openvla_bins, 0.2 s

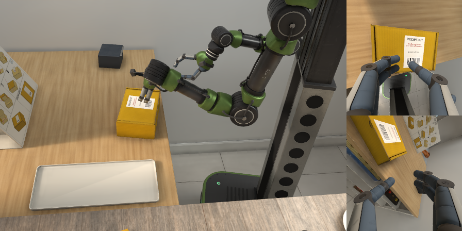R 29 -200 1701, -92 32 23, -38 -88 -30, 40, tips 0 -29 145, 12 28 147, -12 28 147. L -116 -83 1543, -30 55 78, 15 -78 60, 18, tips 0 18 145, 12 -17 147, -12 -17 147. Base. Camera 1096, 5 -77 -64

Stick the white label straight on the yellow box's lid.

128 128 128 128 128 128 81 128 128 128 128 128 128 128 128 128 126 120 158 132 134 122 18 128 126 128 128 130 128 128 130 128 128 128 128
